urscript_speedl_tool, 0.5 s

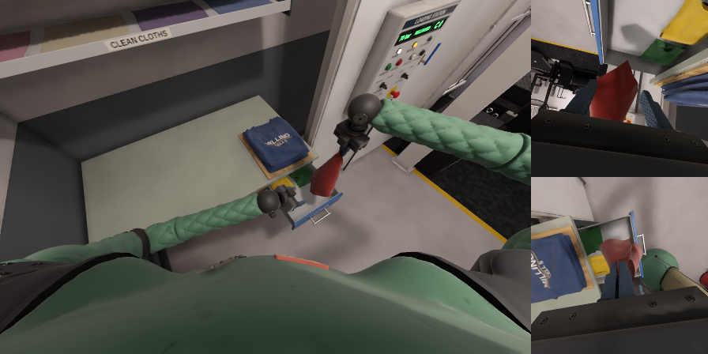R 305 549 451, 8 100 4, 52 0 -85, 2. L 148 742 356, 67 61 41, -53 0 85, 71. Base. Head 0 58. Camera 1665, 0 85 52, 100 0 0

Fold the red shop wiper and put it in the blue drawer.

speedl(in_tool([0.000, 0.000, 0.000, 0.00, 0.00, 0.00]), a=5) # right
rq_move(248) # right
speedl(in_tool([0.000, 0.000, 0.000, 0.00, 0.00, 0.00]), a=5) # left
rq_move(91) # left
set_base([0.000, 0.000, 0.000])
set_head([0.00, 0.00])
